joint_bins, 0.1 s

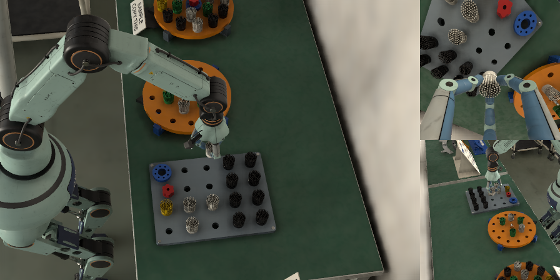R joints 6 21 101 1 49 -104, 475 -52 148, 1 -1 -100, -14 99 -1, 28, tips 0 -22 145, 17 11 146, -20 11 146. Torso joints 247. Base. Camera 310 -954 1649, 9 52 -85, 99 -13 3

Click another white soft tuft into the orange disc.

118 128 127 126 128 136 23 128 128 128 128 128 128 128 128 128 128 128 128 128
